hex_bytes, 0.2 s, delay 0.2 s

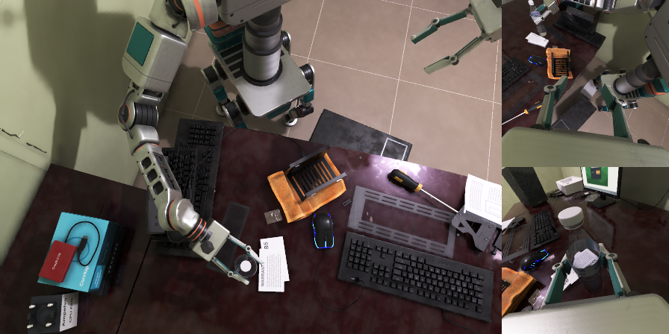R -7 980 -14, 74 42 -53, -58 0 -81, 55. L 432 699 504, -69 71 -16, -22 1 98, 80. Camera 1111, 0 96 28, 100 0 0

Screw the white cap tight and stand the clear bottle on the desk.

7E880080A800800800564800800800800800800719
